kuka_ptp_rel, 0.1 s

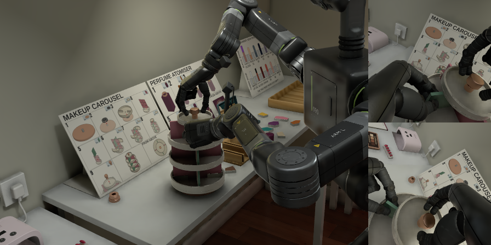R joints 143 50 -125 130 79 -69 84, 416 -189 1053, 0 -1 -100, 100 -7 0, 38, tips 15 20 124, 24 73 126, 6 73 126, -10 40 66, -21 39 59. L joints 84 29 -89 119 33 -45 125, 426 -118 1003, -9 -81 -57, -99 10 0, 1, tips 15 -37 124, 24 -53 126, 6 -53 125, -10 -43 56, -22 -42 51. Torso joints 271. Base. Camera 628 1063 1524, -13 -92 -37, -99 16 -6

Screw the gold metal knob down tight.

R: PTP_REL {A1 -0.03, A2 2.41, A3 -0.34, A4 -1.42, A5 4.47, A6 4.51, A7 -13.47}
R: GRIP(38.1)
L: PTP_REL {A1 0.18, A2 0.02, A3 0.07, A4 0.09, A5 0.16, A6 -0.09, A7 -0.01}
L: GRIP(0.0)
SET_torso({t1 -1.0})
